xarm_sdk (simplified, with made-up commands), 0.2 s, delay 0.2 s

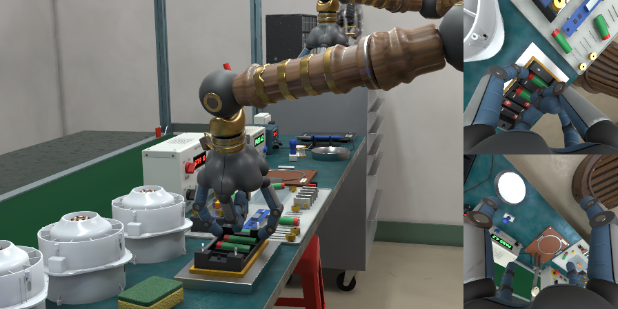R 622 -348 275, 0 0 -100, 0 100 0, 195, tips 0 -110 179, 109 0 179, 0 109 179, -109 0 179. L 636 518 61, 1 -31 -95, 0 -95 31, 0, tips 0 -16 155, 46 -1 180, 0 24 112, -44 0 179. Base. Camera 272 1627 426, 32 -93 -18, -95 -32 -3
right.set_servo_cartesian([621.6, -347.8, 275.2, -180.0, -0.1, 180.0])
right.set_gripper_position(850)
right.move_thumb(0.0, -109.6, 178.9)
right.move_index(109.4, 0.0, 179.0)
right.move_middle(0.0, 109.4, 179.0)
right.move_ring(-109.4, 0.0, 179.0)
left.set_servo_cartesian([636.0, 518.0, 60.5, 162.0, -0.7, 0.1])
left.set_gripper_position(0)
left.move_thumb(0.0, -15.6, 154.9)
left.move_index(46.1, -0.8, 180.4)
left.move_middle(0.0, 24.5, 111.8)
left.move_ring(-43.8, 0.1, 179.3)
base.move(0.0, 0.0, 0.0)

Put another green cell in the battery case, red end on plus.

right.set_servo_cartesian([621.3, -347.6, 275.5, -179.9, -0.1, 180.0])
left.set_servo_cartesian([630.2, 518.4, 56.5, 162.1, -0.3, 0.2])
left.move_thumb(0.0, -16.4, 156.4)
left.move_index(31.1, -3.4, 175.5)
left.move_middle(0.0, 25.7, 113.6)
left.move_ring(-44.5, -0.1, 179.9)
base.move(0.0, -0.1, 0.0)
